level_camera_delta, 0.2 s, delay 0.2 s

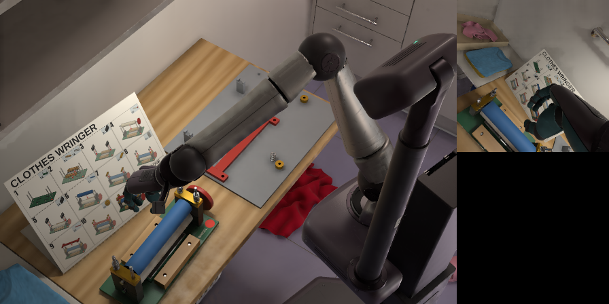R -193 1273 854, 0 100 3, -95 0 32, 24, tips 15 28 124, 24 67 125, 6 67 125, -10 40 66, -21 39 60. Base. Camera 1534, 0 78 63, 100 0 0

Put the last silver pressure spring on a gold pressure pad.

R584528586499494499500t500500500i500501500m500500500r500500500l501500499 B500500500
